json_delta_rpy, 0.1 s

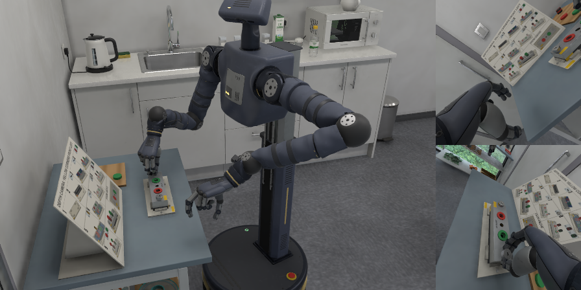R 443 -83 64, 0 0 -100, 72 70 0, 15, tips 14 33 124, 23 63 125, 6 64 125, -10 43 56, -22 42 51. L 439 329 122, 34 10 -94, -89 36 -29, 66, tips 15 -6 125, 24 -87 125, 7 -87 125, -10 -40 66, -21 -39 59. Base. Camera 873 1213 897, -43 -77 -48, -87 50 -2

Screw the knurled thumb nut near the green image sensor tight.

{"right": {"grip": 0.01, "thumb": {"thumb_x": -0.5, "thumb_y": -6.0, "thumb_z": 2.5}, "index": {"index_x": 0.6, "index_y": 2.1, "index_z": 0.5}, "middle": {"middle_x": 0.3, "middle_y": 3.1, "middle_z": 1.5}}, "left": {"grip": 0.69}}
